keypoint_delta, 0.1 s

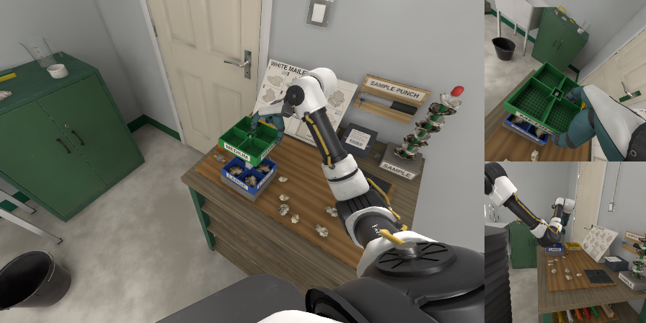R 77 466 511, -4 100 -6, -80 1 60, 67, tips 14 7 124, 23 89 125, 6 89 125, -10 43 56, -22 42 51. Base. Head -24 49. Camera 694, 0 76 65, 100 0 0

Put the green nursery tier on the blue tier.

R500533500488500509511499492t502535494i499482499m500484498r500500500l500500501 B500500500
